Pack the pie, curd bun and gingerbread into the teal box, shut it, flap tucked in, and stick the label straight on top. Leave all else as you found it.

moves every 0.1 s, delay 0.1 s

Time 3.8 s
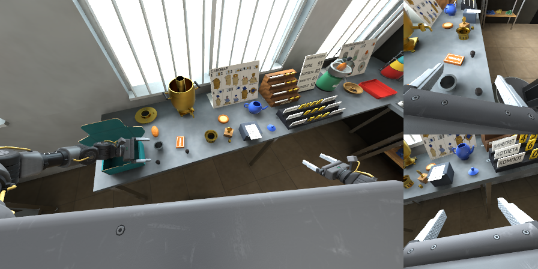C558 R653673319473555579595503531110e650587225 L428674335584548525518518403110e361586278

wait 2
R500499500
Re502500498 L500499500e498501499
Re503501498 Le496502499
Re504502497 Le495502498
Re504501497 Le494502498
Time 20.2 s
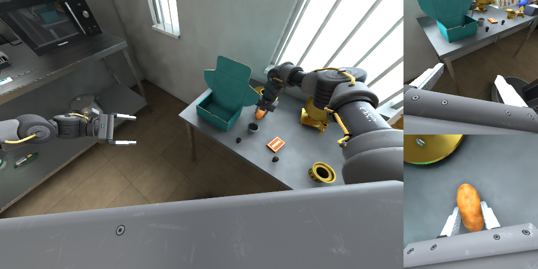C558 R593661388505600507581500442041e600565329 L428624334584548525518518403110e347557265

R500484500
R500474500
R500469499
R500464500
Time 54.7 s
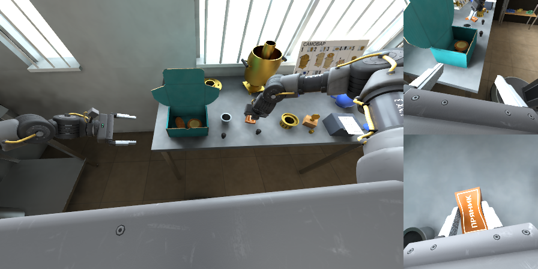C558 R574646377511588546597500477046e613548324 L428624335584548525518518403110e347558265

R501480500
R501490500
hold
hold
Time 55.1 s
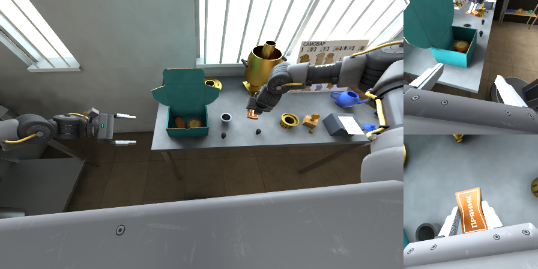C558 R574639377511588546597500477046e614545324 L428624335584548525518518403110e347557265

hold
hold
hold
R490497498499497500500
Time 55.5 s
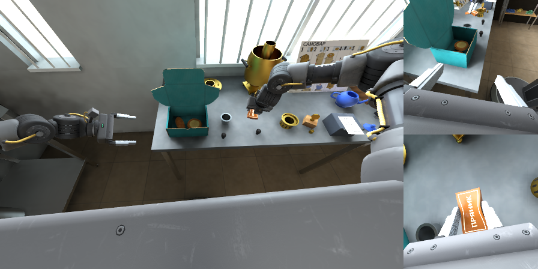C558 R574639377511588546597500477046e614545324 L428624335584548525518518403110e347557265

R479493495499493500500
R465488492499488500500e486490507
R456484489499485500500e481486509
R448482487498482500500e477485510
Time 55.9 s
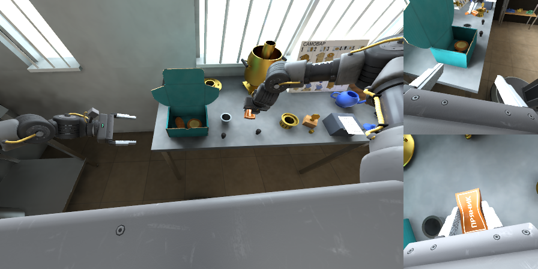C558 R564636375506589546599500488046e608541326 L428624335584548525518518403110e347557265

R446483484497481500500e476488510
R445482483496480500500e473487510
R445482483496481500500e469485510
R445483487497482500500
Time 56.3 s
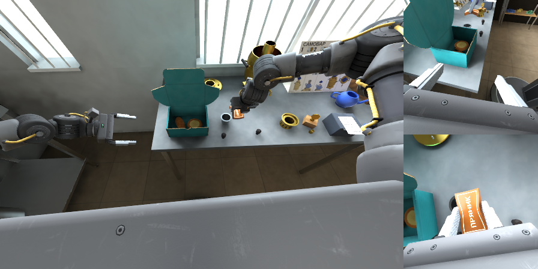C558 R543629369494591542599500514046e598536330 L428624335584548525518518403110e347558265

R443485491498483500500
R443490497498484499500
R442495501498484499500
R441502503498483499500e454503508
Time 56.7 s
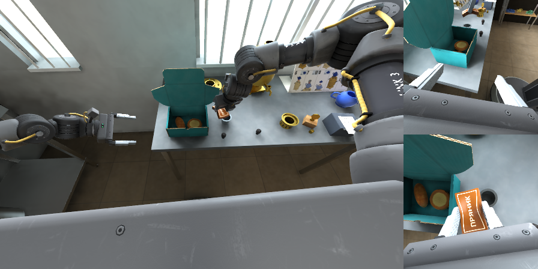C558 R520624367486592537593499537046e582533335 L428624335584548525518518403110e347557265

R442507504498482499500e454505506
R445511503497483499500
R451513502498484499500
R462512501498487499500
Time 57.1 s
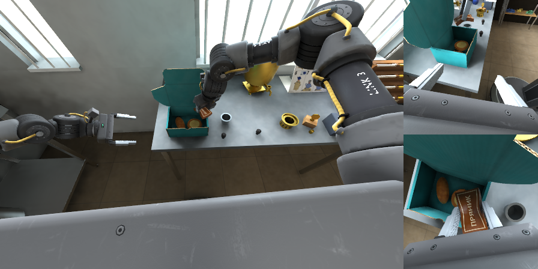C558 R497627368480594529582500558046e564537336 L428624335584548525518518403110e347557265

R475509501499490499500
R487504501
hold
hold
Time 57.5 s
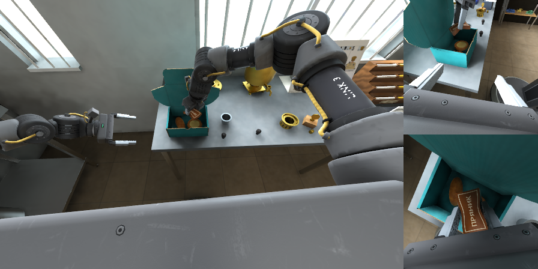C558 R488630368478594525574499567046e557539336 L428624335584548525518518403110e347557265

hold
hold
hold
R501500500
